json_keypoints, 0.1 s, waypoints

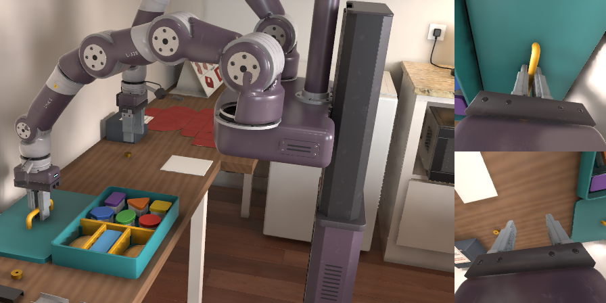R 440 -185 148, 0 0 -100, 3 100 0, 63. L 563 124 30, 0 1 -100, 100 -1 0, 12. Base. Camera -76 1163 669, 16 -92 -37, -98 -20 6
{"right": {"points": [439.8, -184.7, 268.0, 438.7, -225.9, 148.0, 440.9, -143.3, 148.0]}, "left": {"points": [563.4, 122.8, 149.8, 579.0, 123.3, 29.7, 547.2, 123.7, 29.8]}, "base": [0.0, 0.0, 0.000]}

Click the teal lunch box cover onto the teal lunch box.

{"right": {"points": [440.8, -184.1, 267.8, 439.4, -225.8, 147.9, 441.6, -143.1, 147.7]}, "left": {"points": [564.8, 123.8, 168.4, 574.6, 123.3, 48.4, 554.6, 123.4, 48.5]}, "base": [0.0, 0.6, 0.000]}
